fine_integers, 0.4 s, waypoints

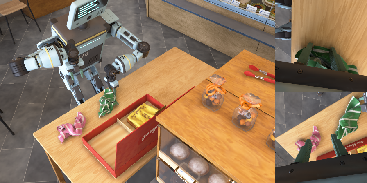R 319 -231 292, 0 0 -100, 27 96 0, 50. L 348 11 18, 0 -1 -100, 100 0 0, 44. Base. Camera 1579 -834 1433, -54 48 -69, 68 73 -2
31859,-23131,29231,-4225,-31086,31,4959,34772,1055,1822,22212,22196,-105,4428,0,0,0

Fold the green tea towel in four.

31858,-23138,29236,-4228,-31087,29,4959,34811,1046,1269,22216,22200,-104,4428,8,0,0
